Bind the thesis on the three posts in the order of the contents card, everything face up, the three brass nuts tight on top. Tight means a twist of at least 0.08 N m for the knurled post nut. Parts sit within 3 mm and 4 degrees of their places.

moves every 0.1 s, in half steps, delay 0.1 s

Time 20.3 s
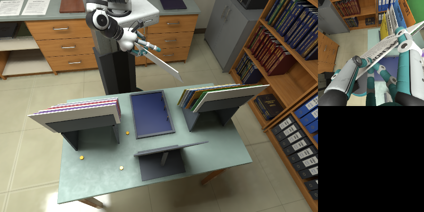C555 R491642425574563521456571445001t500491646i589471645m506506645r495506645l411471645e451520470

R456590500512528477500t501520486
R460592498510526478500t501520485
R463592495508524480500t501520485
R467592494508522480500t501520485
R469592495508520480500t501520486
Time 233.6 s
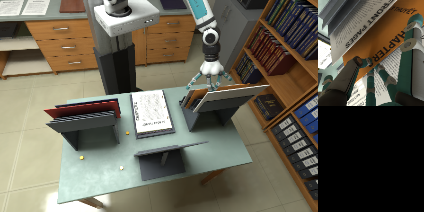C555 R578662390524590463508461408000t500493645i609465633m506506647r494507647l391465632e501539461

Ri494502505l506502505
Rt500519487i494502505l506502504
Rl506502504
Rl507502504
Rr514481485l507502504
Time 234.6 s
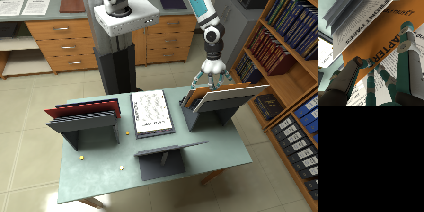C555 R578653387523593472510469405000t500494645i600468640m506506647r495506647l408470644e497537460

R467396475
R458396474
R455398472
R459406478502502499500
R461420483506504498500
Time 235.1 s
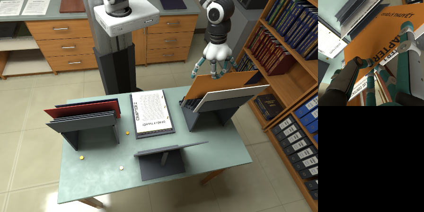C555 R570629381523595478512475404000t500494645i600468640m506506647r495506647l410470645e489531463

R465442490514506498500
R471466501523510494500m485485486r514483485l501501500
R474484511529514493500
R476494516532516494500
R475498521534518493500
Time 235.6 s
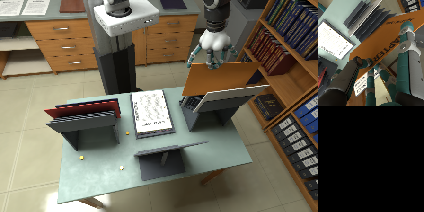C555 R561615381526596494502493400000t500493645i600468640m506505646r495505646l411471645e483529461

R474500523533518491500
R471502522533516491500
R469504523535516491500
R470506524535516491500
R466506526533516491500
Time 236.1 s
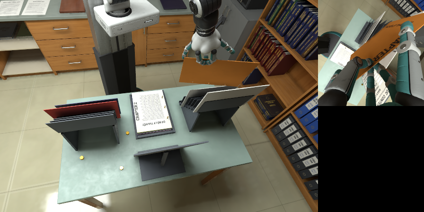C555 R555616388534592519487524404000t500493645i600468640m506505646r495505646l411471645e480530458

R463508529533516491500
R460510532535516491500
R457514535534516489500
R449518538532516488500
R440526543532516488500
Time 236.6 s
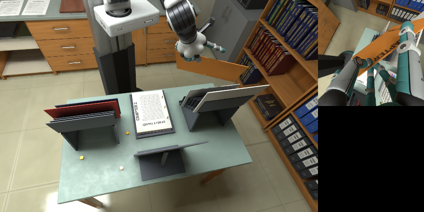C555 R546619397546580539477554419000t500493645i600468640m506505646r495505646l411471645e474529456

R429534548532516488500
R421544549527518487500
R415552549521518487500
R414558547517516486500
R416560544515514487500
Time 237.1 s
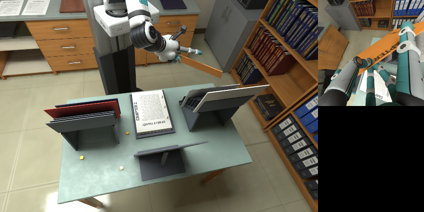C555 R527631410562562547473574439000t500493646i600468640m506505646r495505646l411471645e465527455

R415562542513514489500
R415564542513516489500t501520486m485486487r515485486
R416566540513516489500
R418566537514516491500
R421570534514518491500
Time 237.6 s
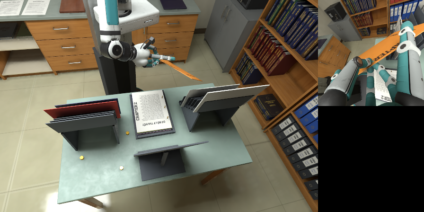C555 R505648420576548544474584453000t500492646i600468640m506505646r495504646l411471645e454532446

R425576533512520492500
R429580527510522492500t501521485m487484486
R432586518510524492500
R437592508510526492500
R444594497510530491500
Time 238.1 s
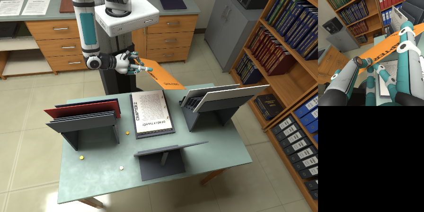C555 R486670427587537531473591468000t500492646i600468640m506505646r495504646l411471645e435550430

R453596490510532491500
R457600485508532491500
R460598481508532491500
R462596481508532491500
R467582483506530492500t501521485m486484485r514486487
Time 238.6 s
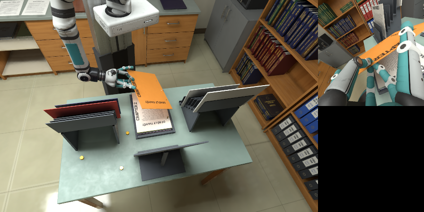C555 R474696422596526507475596485000t500492646i600468640m506505646r495504646l411471645e414581422

R475562489504522494500
R485538494503514497500
hold
hold
R503498501
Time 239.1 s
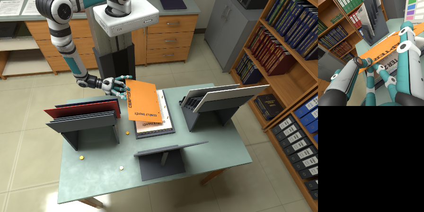C555 R469708419597522494477597491000t500492646i600468640m506505646r495504646l411471645e408592423

hold
R508500498
R520502491497498499500
R533502485497496497500t501521485m486483484r514487487
R540504481
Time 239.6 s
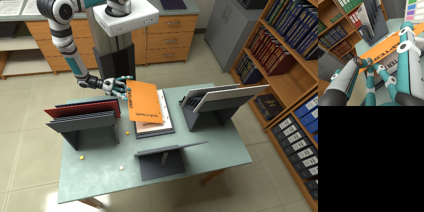C555 R471708418597522494477597491000t500492646i600468640m506505646r495504646l411471645e410593422

R538504481499498496500
R535504484497498497500
R524502490497498497500
R511500496t501521485r514488488
hold
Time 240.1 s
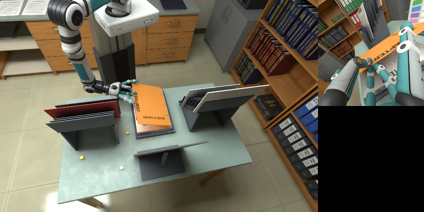C555 R480710413598520497480597488000t500492646i600468640m506505646r495504646l411471645e419596417

hold
hold
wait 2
R503498503
hold
R501498504t501521485m485482483r513489489
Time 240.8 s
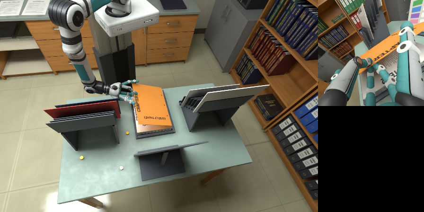C555 R481710413598519496480597488000t500492646i600468640m506505646r495504646l411471645e420596416

hold
hold
R501502502500500500500t501521485r513485486
R501508504502500499500t501521485
R503508503t501521485
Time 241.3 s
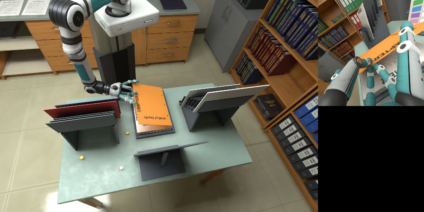C555 R481711413598519497480597489000t500492646i600468640m506505646r495504646l411471645e420597416

R503506503t501521485
R503506501t501521485
R503506503500500500500t501521485
R503506503t501521485
R503506503t501521485
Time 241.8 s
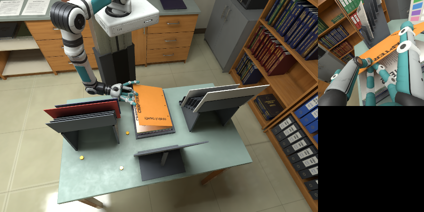C555 R482713413598519497480597489000t500492646i600468640m506505646r495504646l411471645e420599416

R501504504500500500500t501521486
R501506502t501521486
R498512501501500504500t501521485r513485486
R496518501502500506500
R494522502502500508500
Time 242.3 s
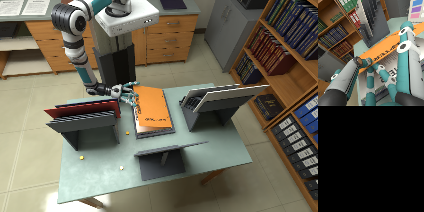C555 R482716413598521497479597490000t500492646i600468640m506504646r495504646l411471645e421600416

R492528501502502508500t501521485
R492532501503502510500t501520485
R494534502504500511500t501520486
R496532499504500511500
R496528501503502510500
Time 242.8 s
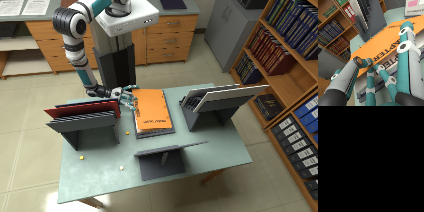C555 R480725413595530497470595494000t500493646i600468640m506505646r495504646l411471645e420605416

R499516503502502506500
hold
R501498502501500502500t501519486r514483485
hold
R501498502499500503500
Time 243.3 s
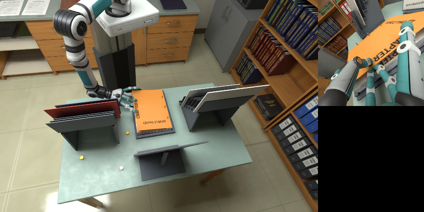C555 R479727413595532497467594496000t500493646i600468640m506505646r495505646l411471645e420605416

R500498500499500509500t501519487m485482482
R501498502501500515500
R501496504502500518500
R501496502500500521500
R501496502500500521500
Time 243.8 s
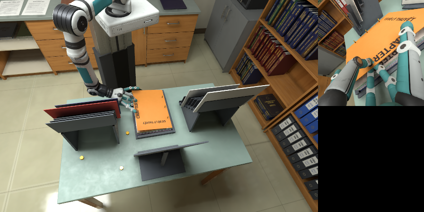C555 R479728413590544497455589496000t500493645i600468640m506505646r495505646l411471645e423598415

R501498502500500521500t501518488r514482484
R501498502500500519500
R501498502499500517500t501514491m488485487r511486488
R501498502t500505497m496495496r504495496
Rt500499500m500499500r500499500
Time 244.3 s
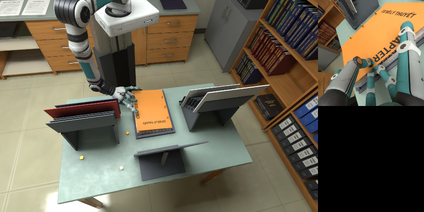C555 R479728413582557497443582496000t500493645i600468640m506507647r494506647l411471645e428590414

Rm500500499r500500499
R501498502t500499500r500500499
Rt500499500m500500499r500500499
Rt500497500i501500499m501501499r498501499l498499499
Rt500491500i505498496m504505499r496505499l491497495
Rt500490501i508497494m504506499r496507499l487496493
Rt500494501i509497493m503505500r497505500l483494489
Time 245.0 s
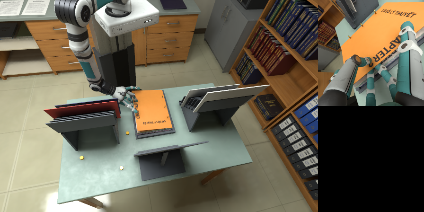C555 R479728413582557497443582496012t500486646i602467638m509511646r491510646l406470642e428590414

Rt500499501i508497493m500502501r499502501l486495490
hold
Ri503499497l494498495
Ri503499497l496499497
Ri504499496
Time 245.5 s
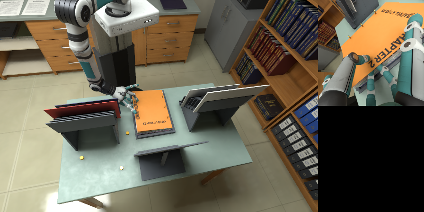C555 R479728413582557497443582496019t500483647i610464632m510515647r489514647l389464631e428590414

R497498503r501500500
R484498509
R468496517
R459494522m500499499
R461490521
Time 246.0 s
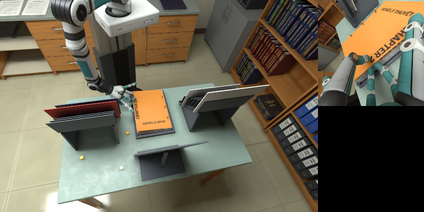C555 R474727415582557497443582496019t500483647i610464631m510514647r490515647l387463629e422590417

R476476516
R492458509499498503500
R516446497496490506500
R537440486492482509500
R555432476487476513500
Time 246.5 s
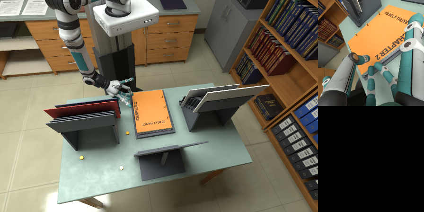C555 R474716416580560501440579490018t500483647i610464631m510513646r490514647l387464629e425577419

R564424471484472516500
R568422469482470516500
R570422471482470516500
R570422471482470516500
R570424471482472516500
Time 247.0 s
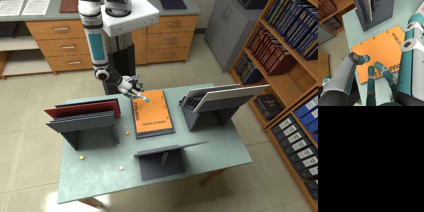C555 R490698408569572509435567464018t500483647i610464631m510513646r490514647l387464629e446556424

R572424468480472515500
R574426468480472515500
R576426469478474516500
R576426469477474514500
R577428471477474514500
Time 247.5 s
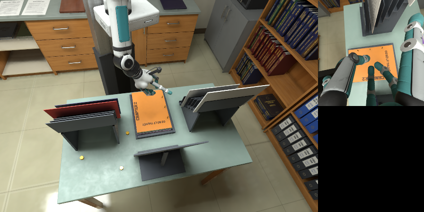C555 R510679399554584510439547436018t500483647i610464631m510513646r490514647l387464629e464538439

R576428469477474514500
R578430468475474514500
R578430468475474512500
R578432468475474512500
R578432468477476512500
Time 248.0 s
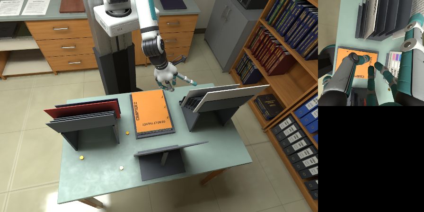C555 R533659389539592501455520413018t500483647i610464631m510513646r490514647l387464629e475530454

R580432468475476512500
R579432466475474512500
R579434466475474512500
R577434466475474512500
R577434466475476512500
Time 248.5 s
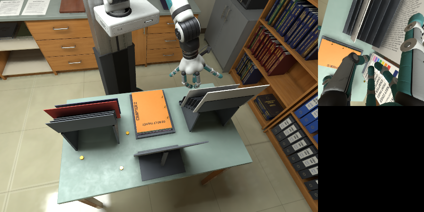C555 R555641379528595487476494403018t500483647i610464631m510513646r490514647l387464629e484531458

R577436466475476512500
R577438464475476512500
R575438465473476513500
R573440466473476515500
R570442469475478514500
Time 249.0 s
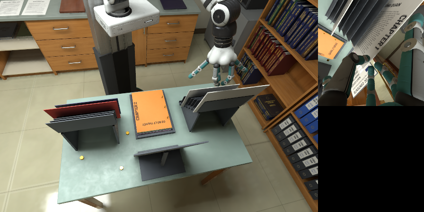C555 R576625369520593470501470405018t500483647i611464631m510513646r490514647l387464629e494537457

R555454476480482511500
R536468482485488507500
R516482491492494502500
hold
hold
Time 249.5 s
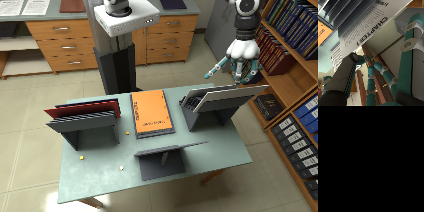C555 R585617365518591463512460409018t500483647i611464631m510513646r490514647l387464629e500541456

R496498501
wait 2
R496498499
hold
R494498500
hold
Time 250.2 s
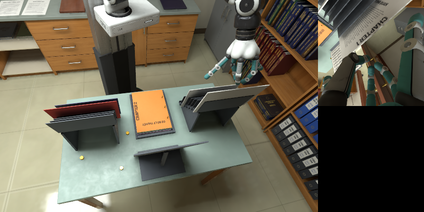C555 R585618364518591462512460409018t500483647i611464631m510513646r490514647l387464629e500541456

hold
hold
R494514506
R492532513
R490548516
R492554515499500498500
